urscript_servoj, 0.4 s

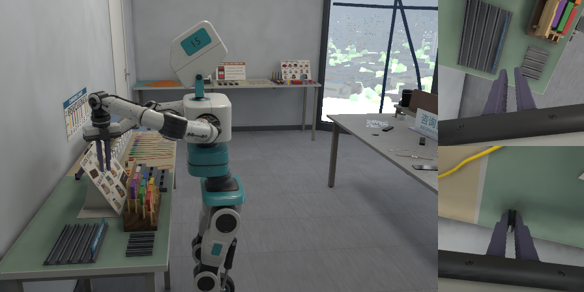R joints 82 32 -119 48 -73 23 3, 738 -317 26, 61 12 -79, -20 98 0, 13. L joints 127 61 -110 93 108 -101 -35, 451 370 322, 1 -1 -100, -91 -42 -1, 14. Torso joints 392. Base. Camera 157 1817 864, -9 -95 -31, -100 10 0
servoj([1.4317, 0.5561, -2.0818, 0.8348, -1.2791, 0.3983, 0.0574]) # right
rq_move(229) # right
servoj([2.2226, 1.0673, -1.9238, 1.6183, 1.8871, -1.7679, -0.6100]) # left
rq_move(228) # left
set_torso([0.392])
set_base([0.000, 0.000, 0.0000])

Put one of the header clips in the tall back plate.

servoj([1.4480, 0.5630, -2.0906, 0.8522, -1.2869, 0.4026, 0.0729]) # right
rq_move(255) # right
set_base([0.000, 0.000, -0.0003])
